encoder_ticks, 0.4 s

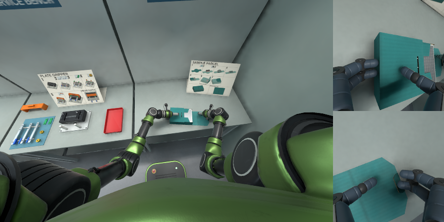R joints 32 0 88 38 -75 71, 506 -413 12, 30 -25 -92, -45 -89 9, 41, tips 0 -31 130, 12 30 131, -12 25 130. L joints -23 10 73 68 -60 67, 539 -115 43, 34 -46 -82, -26 -89 38, 43, tips 0 32 129, 12 -28 131, -12 -29 131. Torso joints 753. Base. Camera 99 -9 892, 49 -6 -87, -12 -99 0
2407,2051,3054,2484,1199,2851,41,0,-31,130,12,30,131,-12,25,130,1785,2157,2879,2826,1361,2810,43,0,32,129,12,-28,131,-12,-29,131,753,0,0,2048

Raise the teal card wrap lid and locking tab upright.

2486,2081,3006,2584,1121,2761,44,0,-32,130,12,30,131,-12,30,131,1784,2157,2877,2825,1363,2809,42,0,31,130,12,-28,131,-12,-27,130,753,0,0,2048
